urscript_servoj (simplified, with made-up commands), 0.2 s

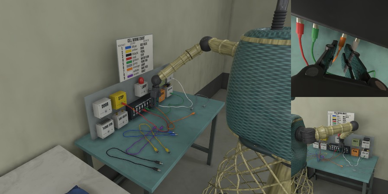R joints 96 34 51 86 -86 -52 49, 831 -214 63, 9 1 -100, 4 -100 -1, 23. Torso joints 754. Base. Camera -26 971 775, 58 -71 -40, -79 -61 -3
servoj([1.6696, 0.5917, 0.8986, 1.5060, -1.5021, -0.8998, 0.8494])
rq_move(203)
set_torso([0.754])
set_base([0.000, 0.000, 0.0000])

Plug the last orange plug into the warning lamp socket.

servoj([1.6725, 0.5922, 0.8983, 1.5081, -1.5003, -0.9018, 0.8493])
set_base([0.000, 0.000, -0.0003])
